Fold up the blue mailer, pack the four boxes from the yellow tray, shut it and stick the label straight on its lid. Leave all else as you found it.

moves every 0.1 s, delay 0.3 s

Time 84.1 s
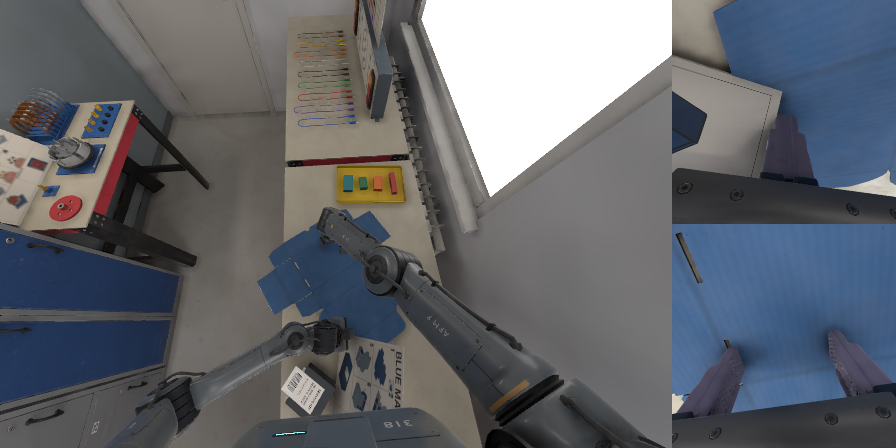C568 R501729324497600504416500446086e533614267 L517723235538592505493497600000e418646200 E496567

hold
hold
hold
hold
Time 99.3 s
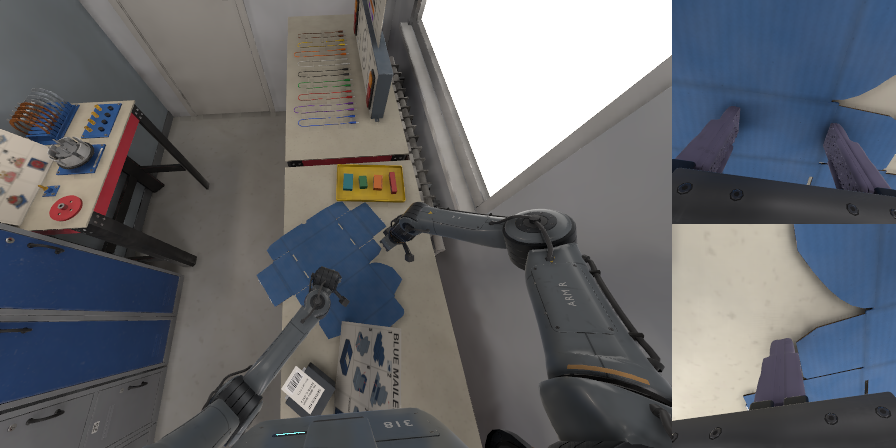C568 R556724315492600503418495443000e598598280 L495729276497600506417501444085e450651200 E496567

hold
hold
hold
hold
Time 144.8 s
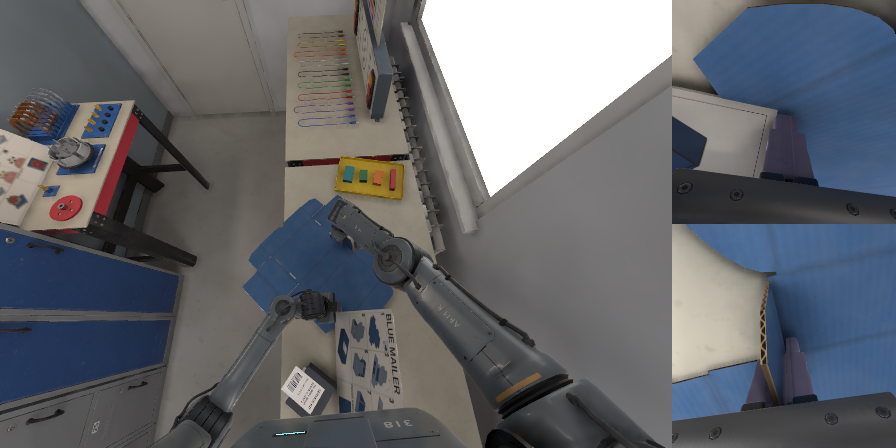C568 R509729323493600495433492426007e539613271 L507725253538593499494504600000e435650190 E496567

hold
hold
R507500497500501498500 L502502490
R508499492501500498500 L504502486
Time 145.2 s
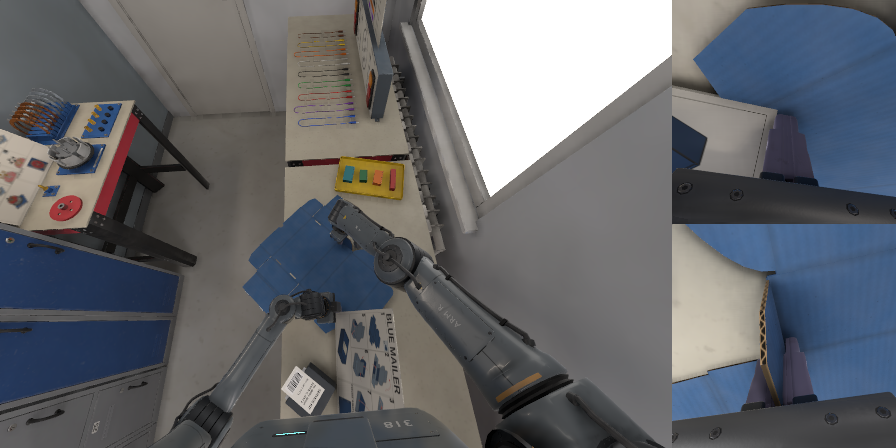C568 R509729323493600494433491426007e539613271 L507725253538593499494504600000e435650190 E496567

R508497489e528493515 L505502483
R507496488 L505503482
R505497488 L504502483
R506497489 L504502484
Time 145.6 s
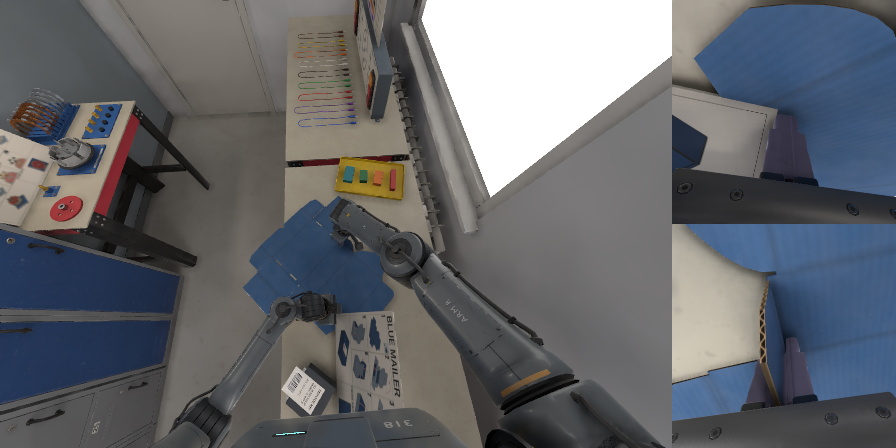C568 R510729321494600495432493427007e544611274 L507725252538593499494504600000e435650189 E496567

R507498489 L504502485
R507498489 L504502485
R507498488 L504502485
R506498489 L504501486
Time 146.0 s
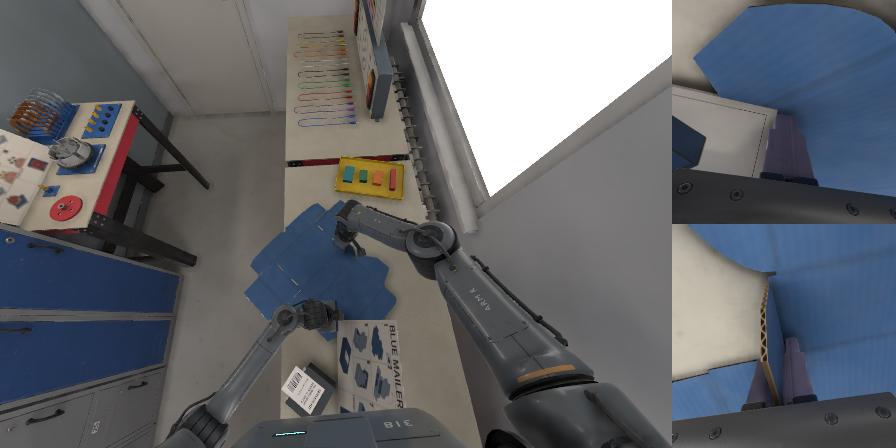C568 R512728315494600496433493427007e555610278 L509725246538593498494504600000e433649186 E496567

R504499493 L502501491
hold
R500499501
hold
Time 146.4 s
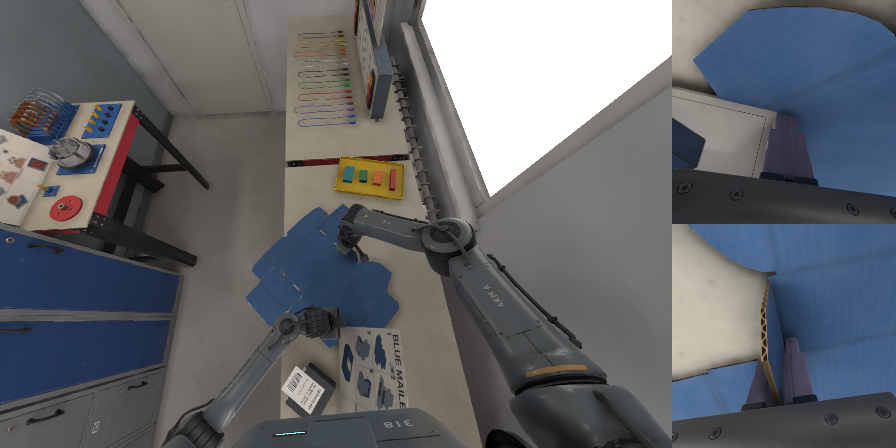C568 R514728310494600496432493427007e562609280 L511726241538593498494504600000e432649183 E496567

hold
hold
hold
hold
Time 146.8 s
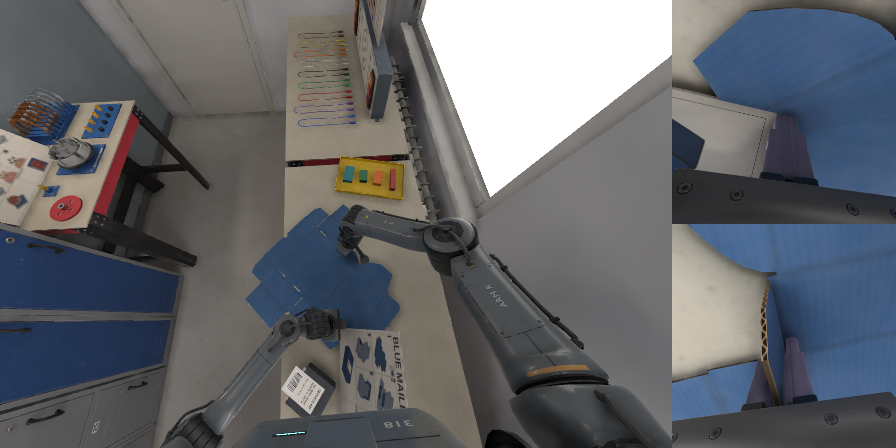C568 R514728309495600495432493427007e563609280 L511726240538593498494505600000e432649183 E496567

hold
hold
hold
hold
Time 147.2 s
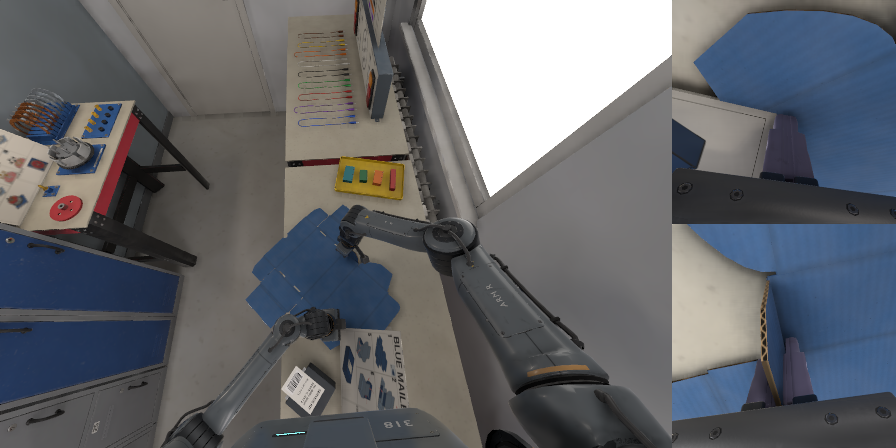C568 R515728309494600496433493427007e563609280 L511726240538593498495505600000e432649183 E496567

hold
hold
hold
hold
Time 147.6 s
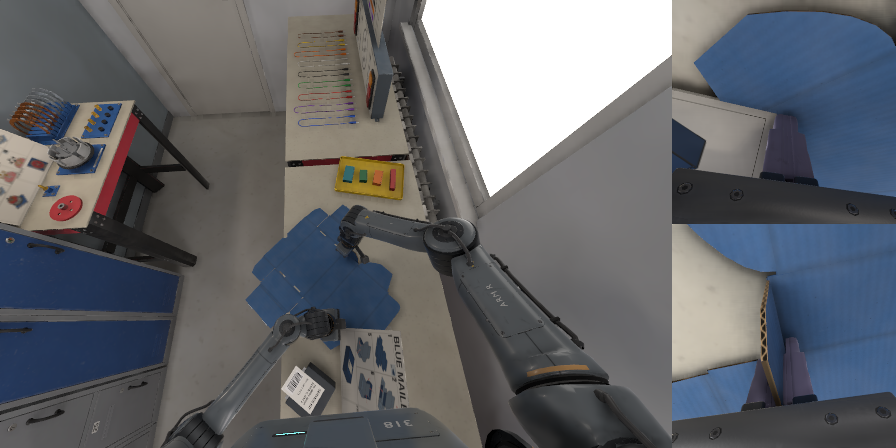C568 R515728309494600496433493426007e563609280 L511726240538593497495505600000e432649183 E496567

hold
hold
hold
hold
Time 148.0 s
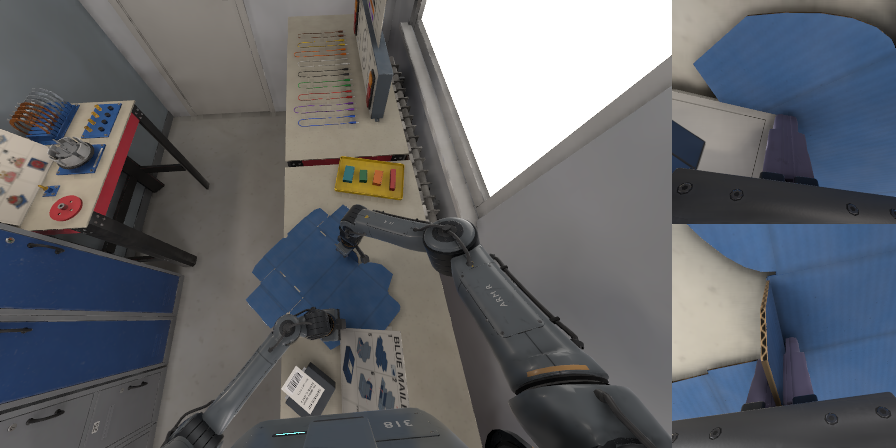C568 R514728309495600495433493426007e563609280 L511726240538593498494505600000e432649183 E496567

hold
hold
hold
hold
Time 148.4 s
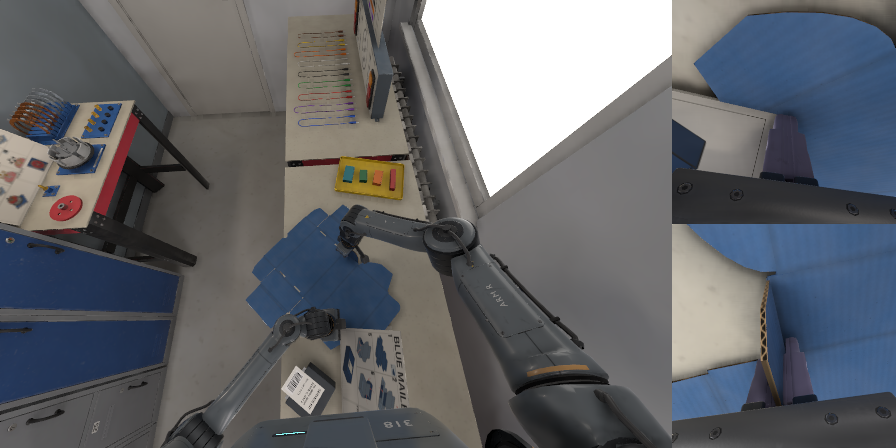C568 R515728309495600495433493426007e563609280 L511726240538593498494505600000e432649183 E496567

hold
hold
hold
hold
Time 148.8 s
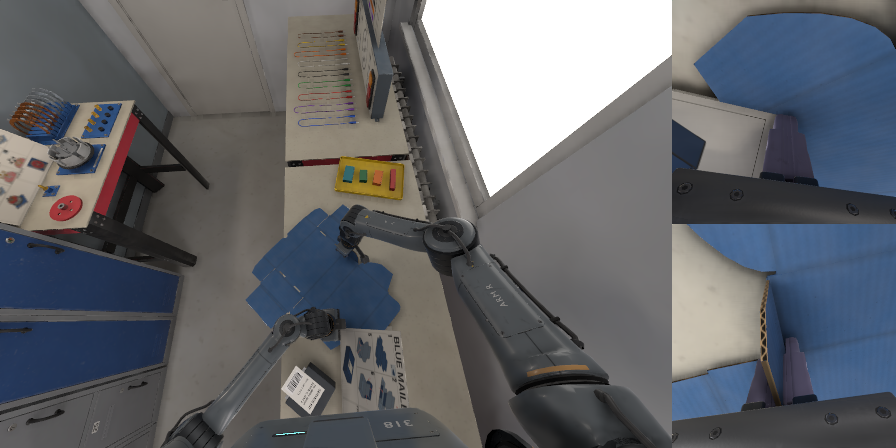C568 R515728309495600495433493427007e563609280 L511726240538593498494505600000e432649183 E496567

hold
hold
hold
hold
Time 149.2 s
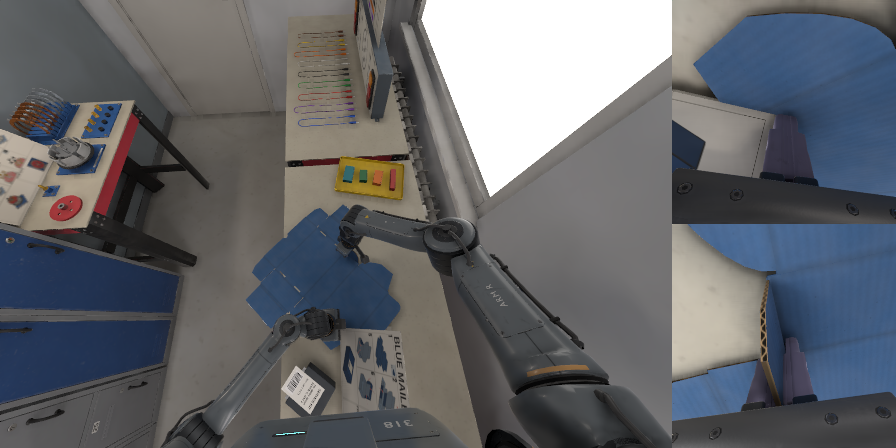C568 R515728309495600495432493427007e563609280 L511726240538593497495505600000e432649183 E496567

hold
hold
hold
hold
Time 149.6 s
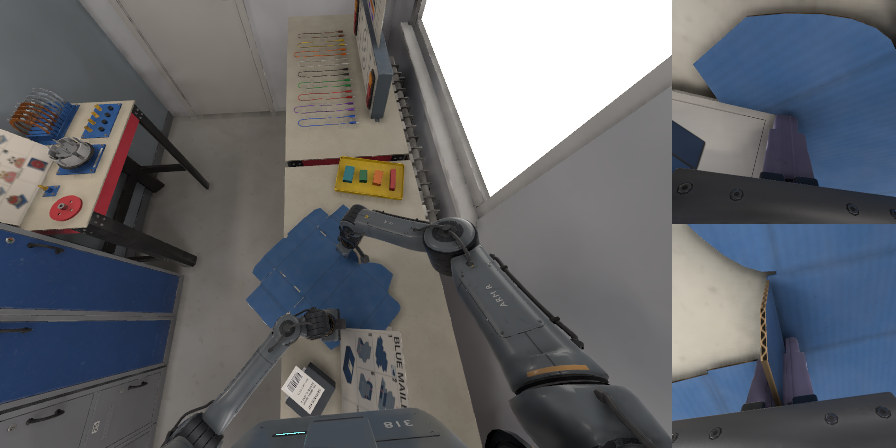C568 R515728309495600495433493427007e563609280 L511726240538593498495505600000e432649183 E496567

hold
hold
hold
hold
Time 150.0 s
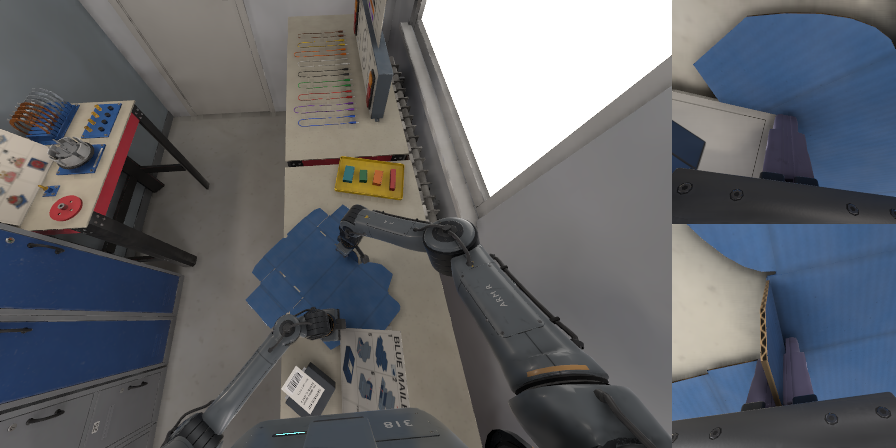C568 R515728309494600496433493426007e563609280 L511726240538593498495505600000e432649183 E496567

hold
hold
hold
hold
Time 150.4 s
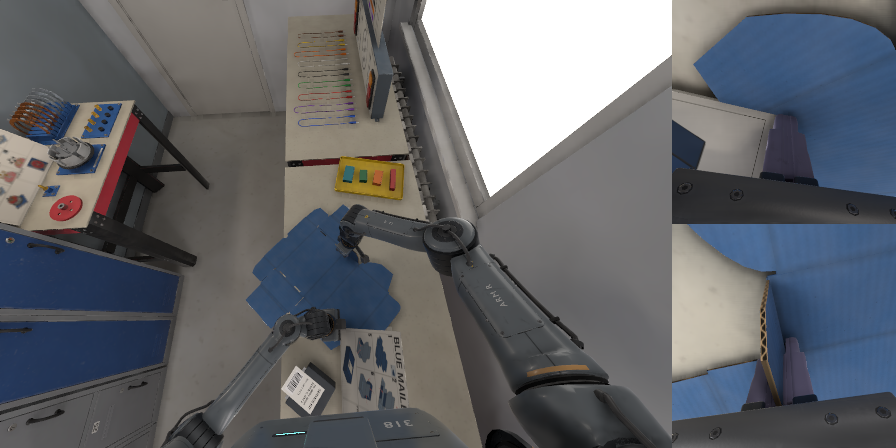C568 R515728309495600495433493427007e563609280 L511726240538593498495505600000e432649183 E496567

hold
hold
hold
hold
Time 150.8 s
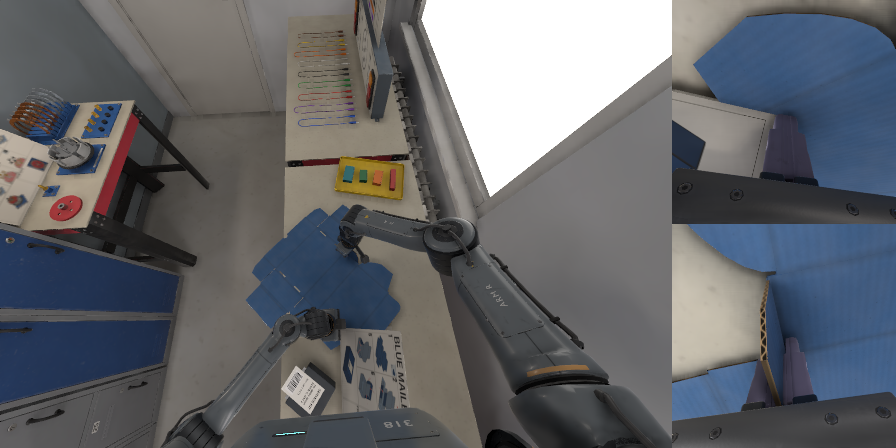C568 R515728309495600495433493426007e563609280 L511726240538593497495505600000e432649183 E496567

hold
hold
hold
hold
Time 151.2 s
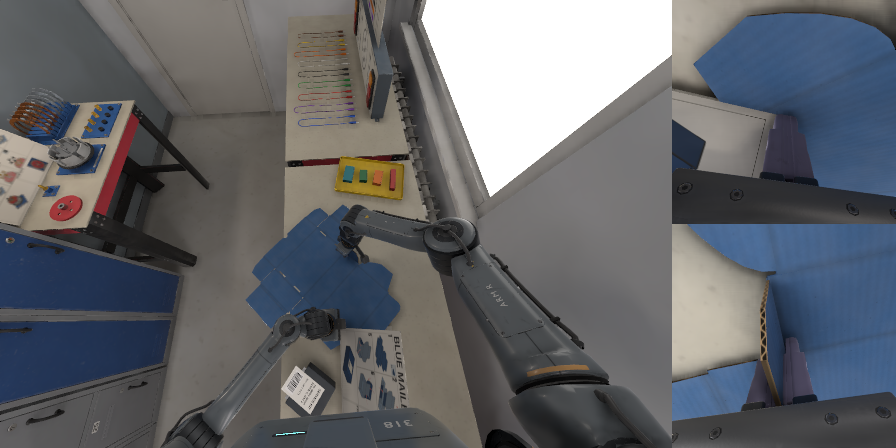C568 R515728309495600496433493426007e563609280 L511726240538593498494505600000e432649183 E496567

hold
hold
hold
hold
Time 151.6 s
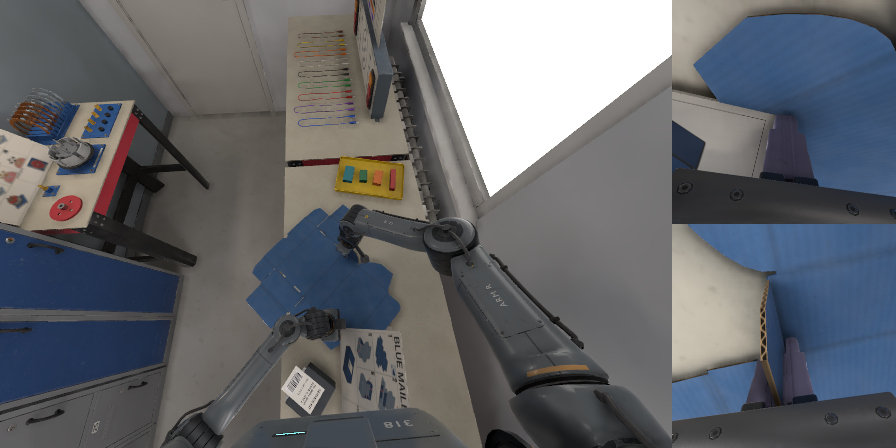C568 R515728309495600495433493427007e563609280 L511726240538593498494505600000e432649183 E496567

hold
hold
hold
hold
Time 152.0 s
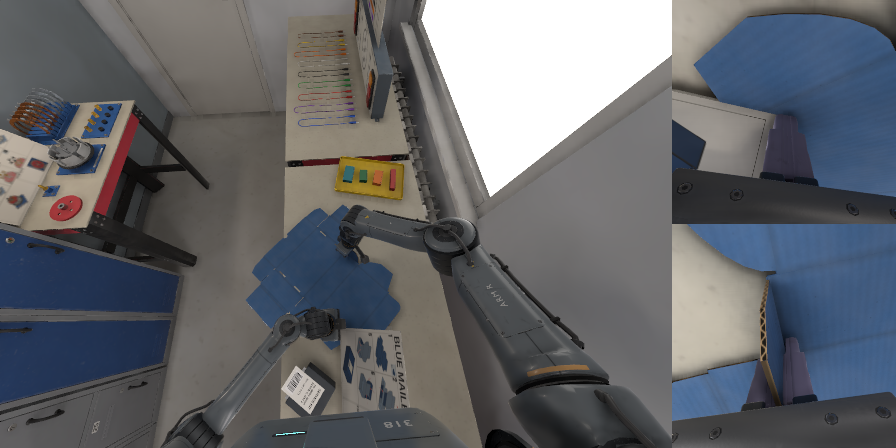C568 R515728309494600496433493426007e563609280 L511726240538593497495505600000e432649183 E496567

hold
hold
hold
hold
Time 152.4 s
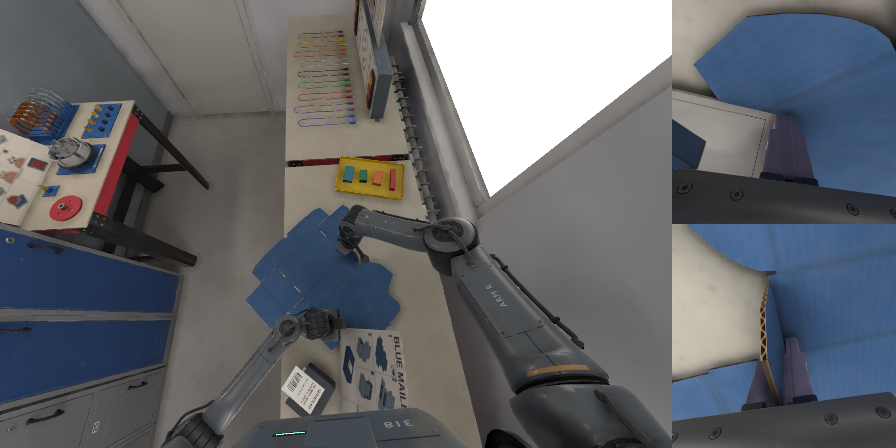C568 R515728309495600495432493427007e563609280 L511726240538593497495505600000e432649183 E496567

R501499501499500499510
R501498501499500500505
R503499501497499503500
R507499502494499505500 L501500499
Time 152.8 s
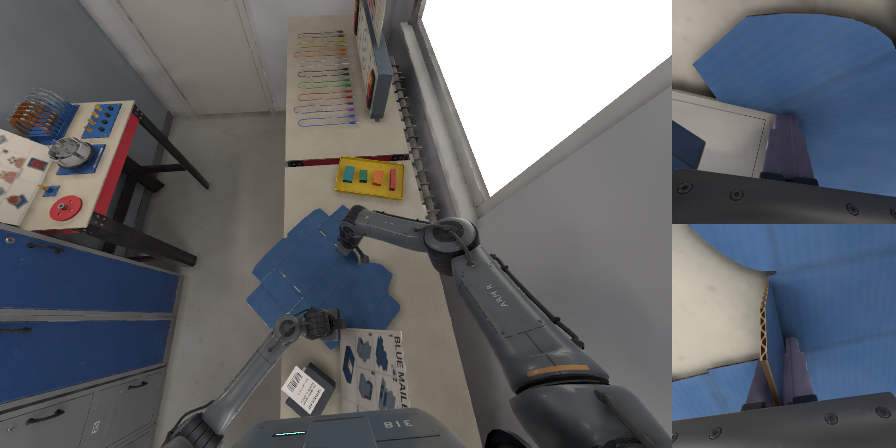C568 R515728309494600495433493427007e563609280 L511726240538593497495505600000e432649183 E496567

R509499502492500506500 L503500500
R508499501491500506495 L504500502500501500500
R505501500493499505497 L504500502500502500500
R503502500496499504500 L504500501499502500500
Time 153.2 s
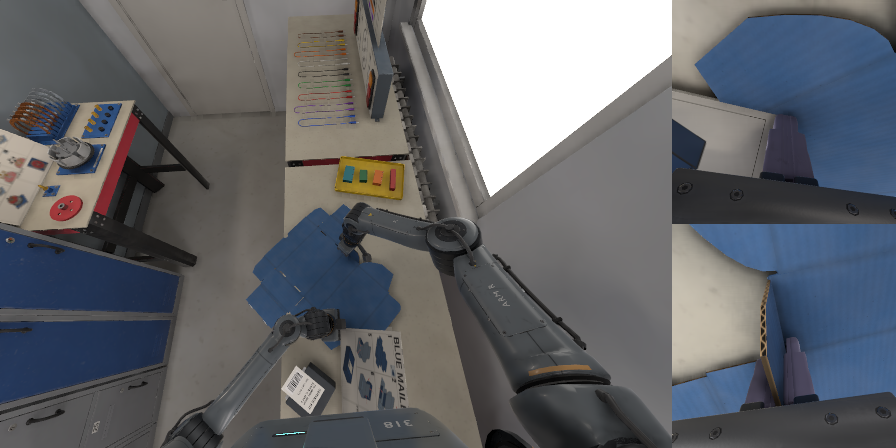C568 R516727310490599490433486427015e565609280 L511726240538593497495505600000e432649183 E496567

R501504499498500502500 L504500501499502500500
R500505499499500500492 L505500502
L504500502500501500500
R498502500500500500500 L503500501499502500500
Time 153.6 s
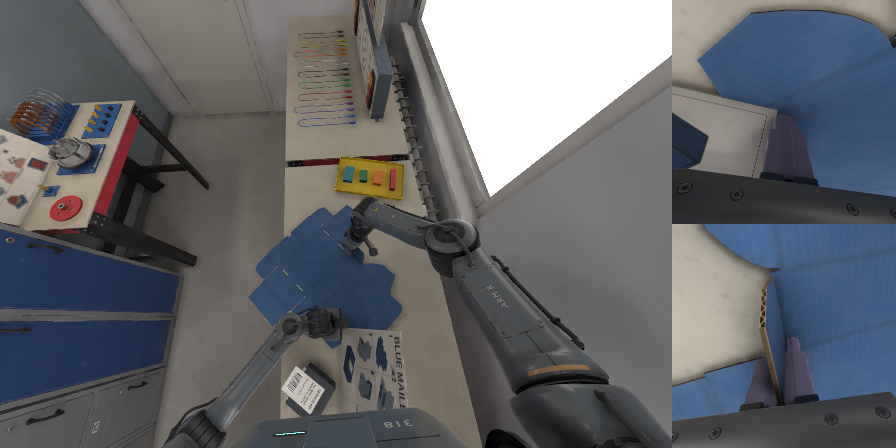C568 R518727310482596480435474429009e564610279 L512726240538593496497505600000e433649184 E496567

L503500501
hold
hold
hold
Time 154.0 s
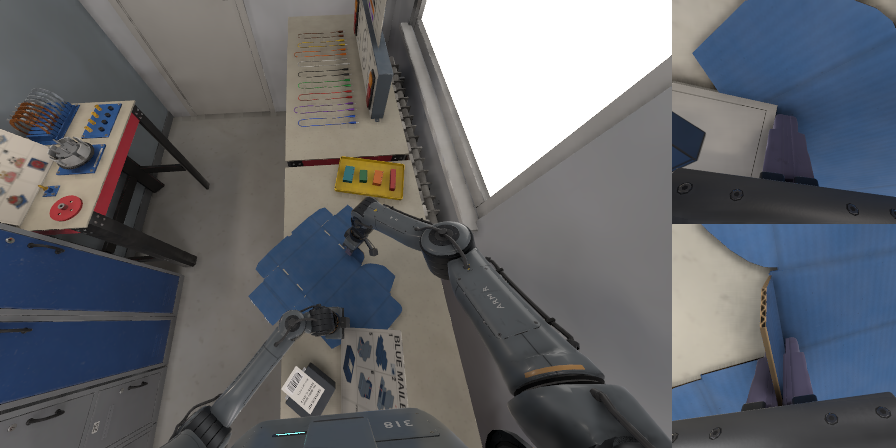C568 R518729310482596479435473429006e562611278 L514726241537593494499506600000e436650186 E496567

hold
hold
hold
hold
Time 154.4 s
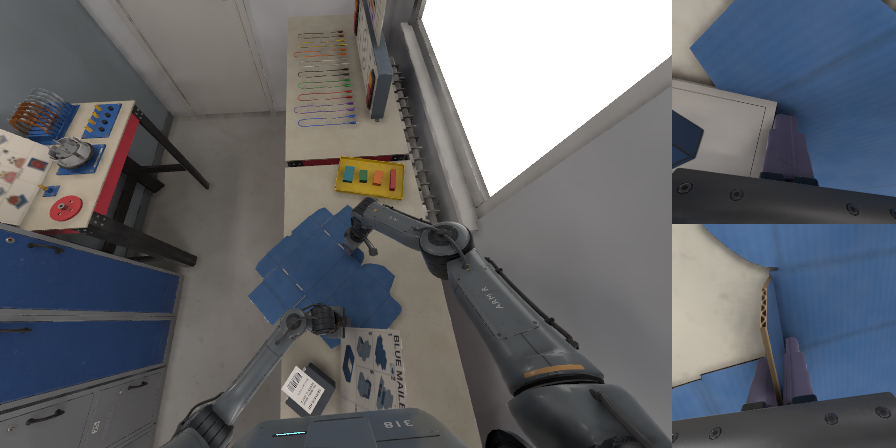C568 R518729310482596479435473429006e562611278 L515726241537593494500507600000e436650186 E496567

hold
hold
hold
hold
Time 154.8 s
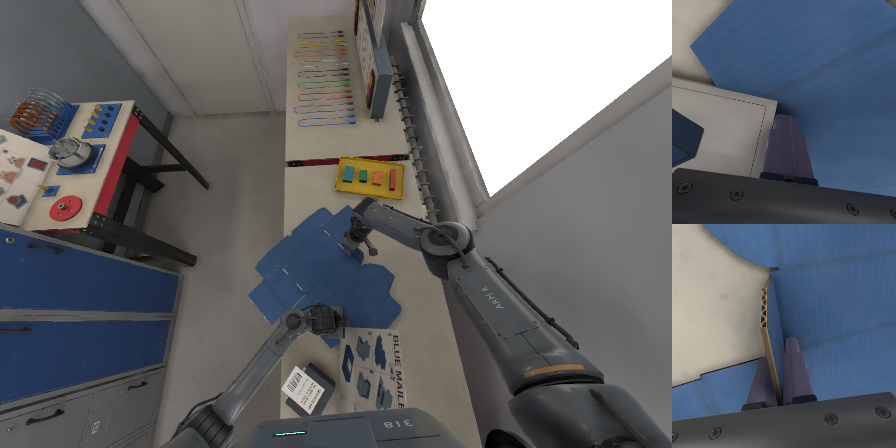C568 R518729310482596480435473429006e562611278 L515726241537593494500507600000e436650186 E496567

hold
hold
hold
hold
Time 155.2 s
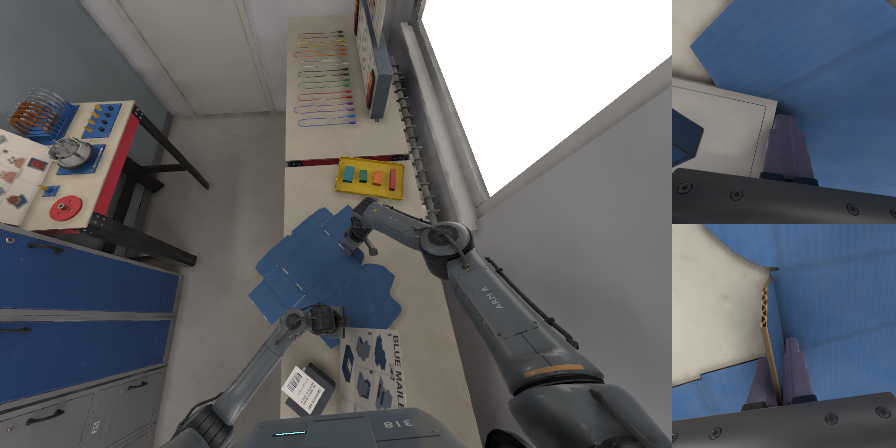C568 R518729310482596479435473429006e562611278 L515726241537593494500507600000e436650186 E496567

hold
R500501500
hold
hold
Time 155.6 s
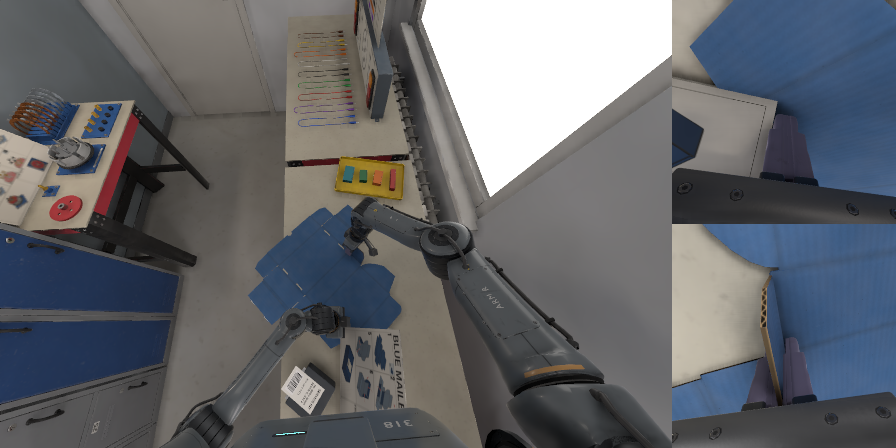C568 R518729310482596479435472429006e562611278 L515726241537593494500507600000e436650186 E496567

hold
hold
hold
hold
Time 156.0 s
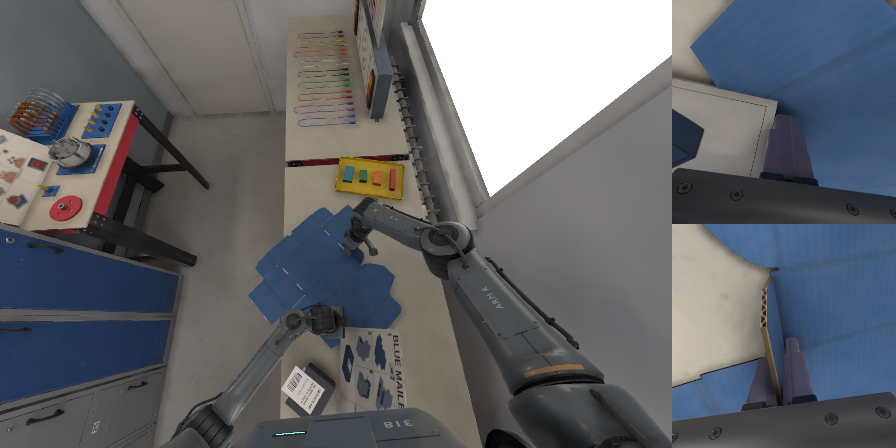C568 R518729310482596480435473429006e562611278 L515726241537593494500507600000e436650186 E496567

hold
hold
hold
hold
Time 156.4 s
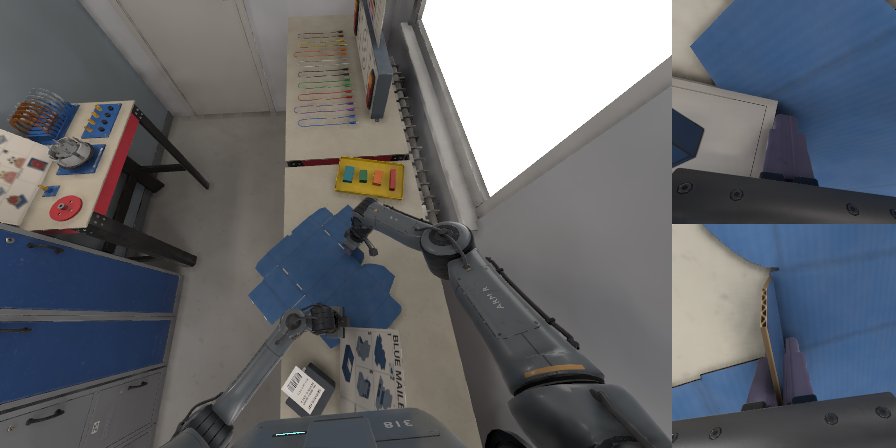C568 R518729310482596479435473429006e562611278 L515726241537593494500507600000e436650186 E496567

hold
hold
hold
hold
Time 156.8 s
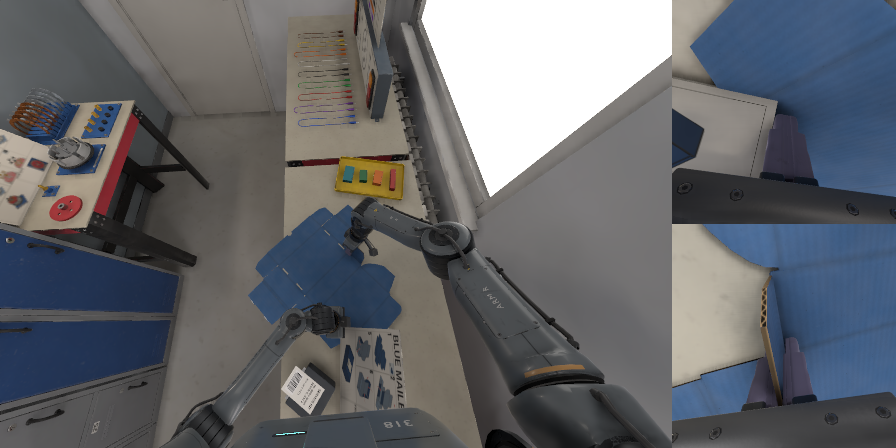C568 R518729310482596479435473429006e562611278 L515726241537593494500507600000e436650186 E496567

hold
hold
hold
hold
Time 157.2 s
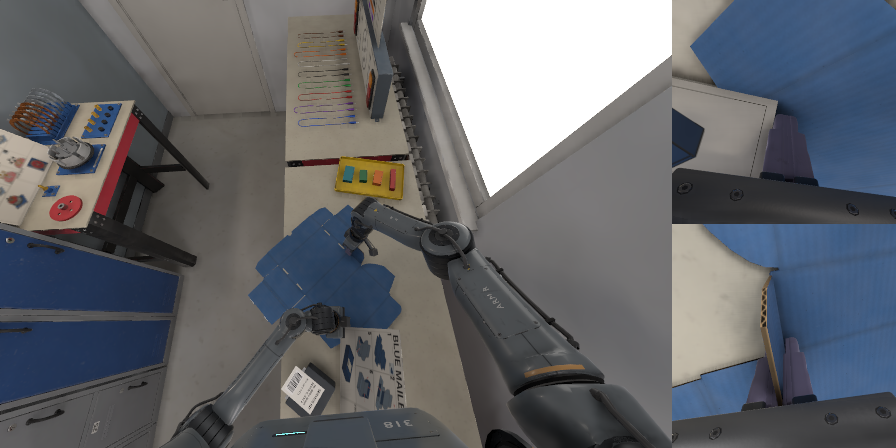C568 R518729310482596480435473429006e562611278 L515726241537593494500507600000e436650186 E496567

hold
hold
hold
hold
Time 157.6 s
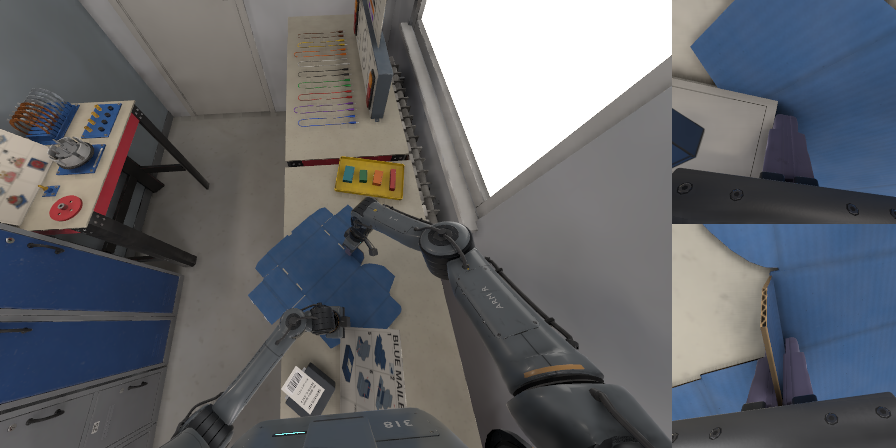C568 R518729310482596480435473429006e562611278 L515726241537593494500507600000e436650186 E496567

hold
hold
hold
hold
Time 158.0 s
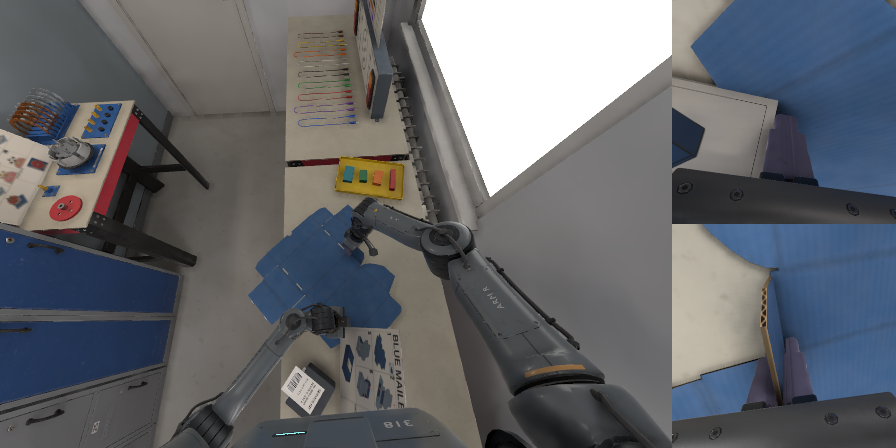C568 R518729310482596479435473429006e562611279 L515726241537593494500507600000e436650186 E496567

hold
hold
hold
hold
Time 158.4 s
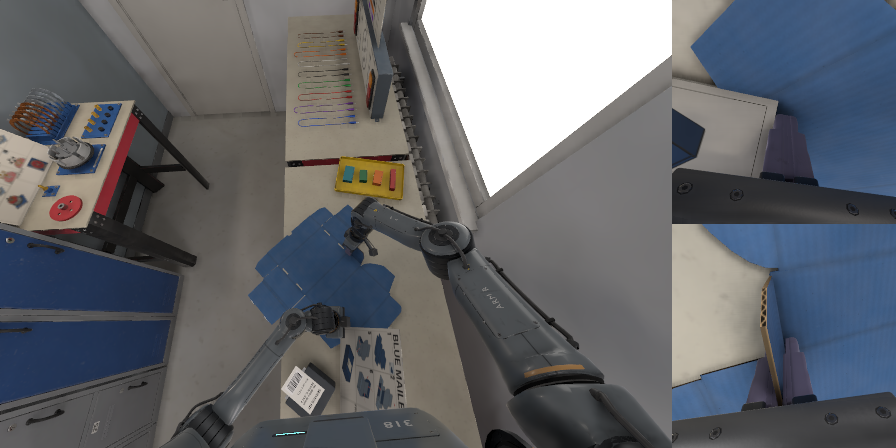C568 R518729310482596480435473429006e562611278 L515726241537593494500507600000e436650186 E496567

hold
R500498499500500500522
R499497500
R500497500
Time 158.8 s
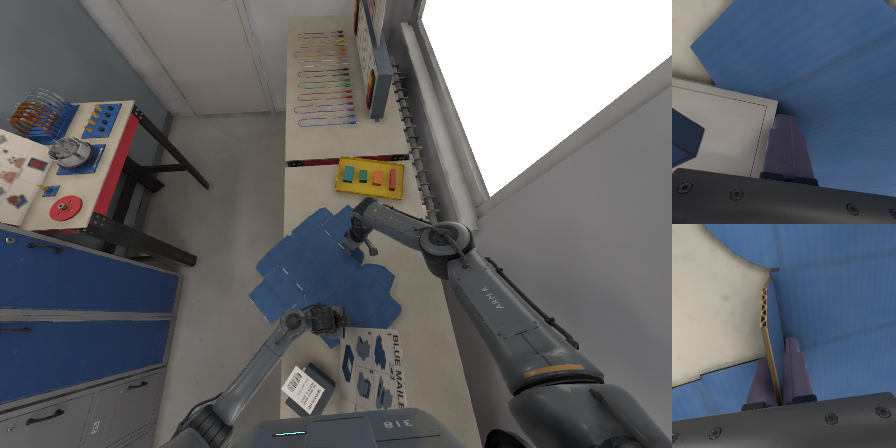C568 R518729310482596479435473429006e562611278 L515726241537593494500507600000e436650186 E496567

R501499500
R504500498500501500500
R508500498500502500500 L500500500
R510500497500503500500
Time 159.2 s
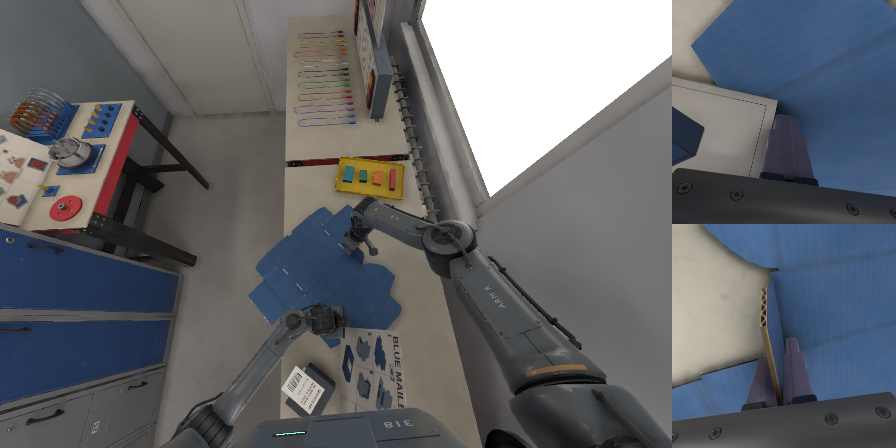C568 R518728310482596479435473429012e563610279 L515726241537593494500507600000e436650186 E496567

R510500496500503500488
R507500496
R503501498500501500500
R501503499
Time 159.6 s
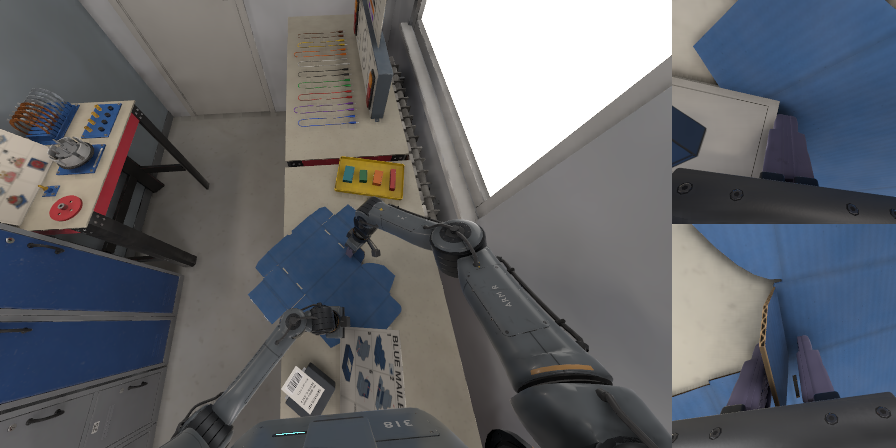C568 R521727309482596480433473431028e568610279 L515726241537593494500507600000e436650186 E496567

R500504499
R499503499500500500484
R499501500
L500500499500500500500
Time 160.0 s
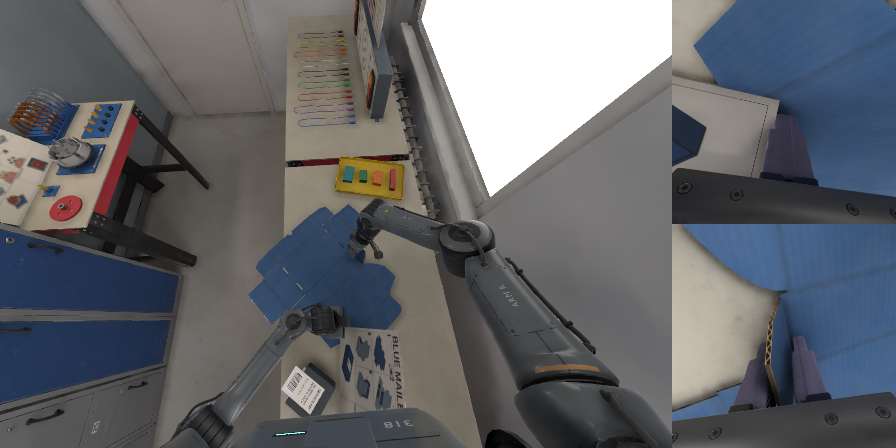C568 R523728308481596480432473432016e571610279 L514726241537593494500507600000e436650186 E496567

L500500498
hold
hold
hold
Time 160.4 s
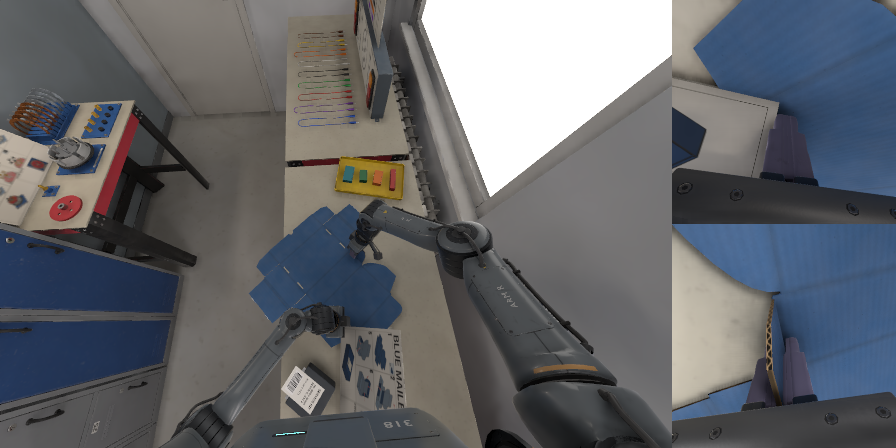C568 R522729307481596480432472432007e570611279 L514726242537593494499506600000e436650186 E496567

hold
hold
hold
hold
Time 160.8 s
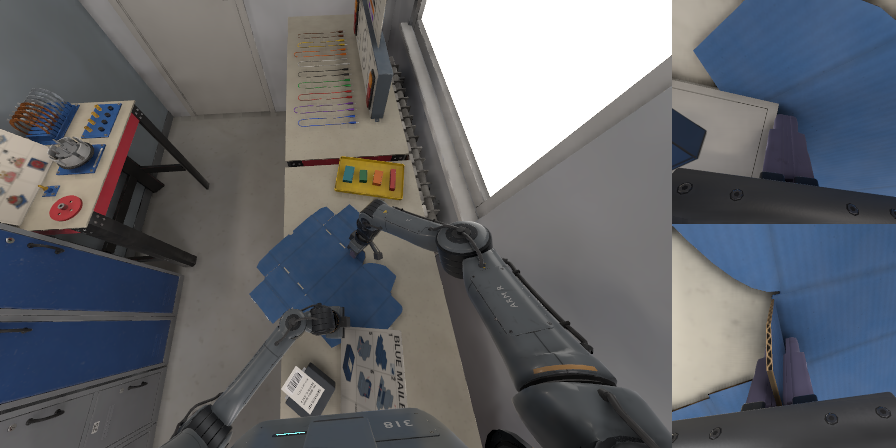C568 R523728307481596479432472432007e570611279 L515726241538593495499506600000e435650186 E496567

hold
hold
hold
hold
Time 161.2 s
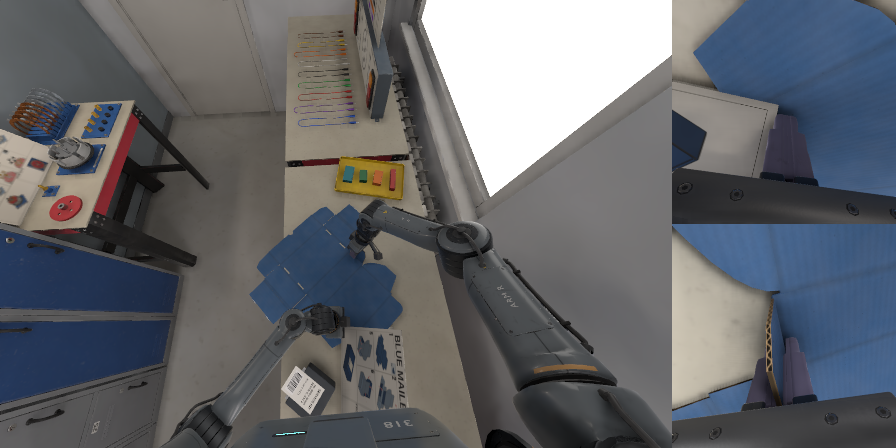C568 R522729307481596480432473432007e570611279 L514726241538593495499506600000e436650186 E496567

hold
hold
hold
hold
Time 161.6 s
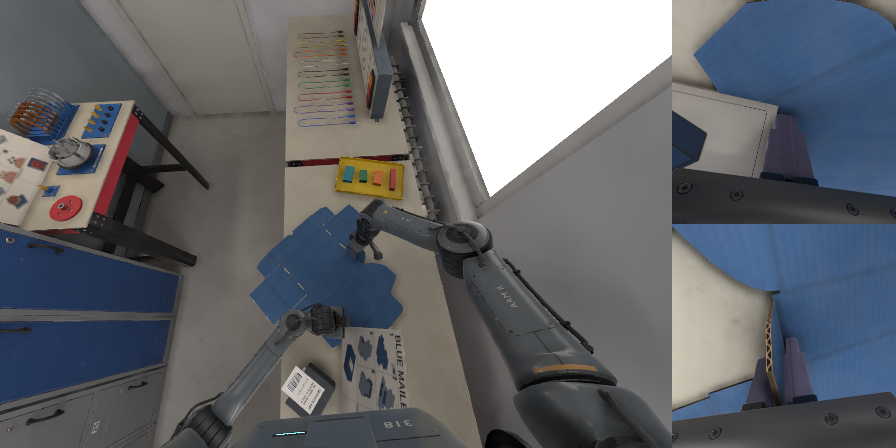C568 R522729307481596480432472432007e570611279 L514726241538593495499506600000e436650186 E496567

hold
hold
hold
hold
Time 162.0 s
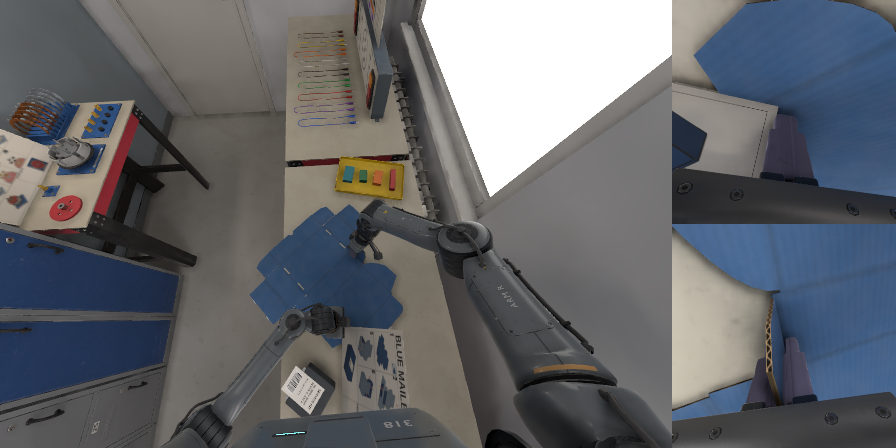C568 R522729307481596480432472432007e571611279 L514726241538593495499506600000e436650186 E496567

hold
hold
hold
hold
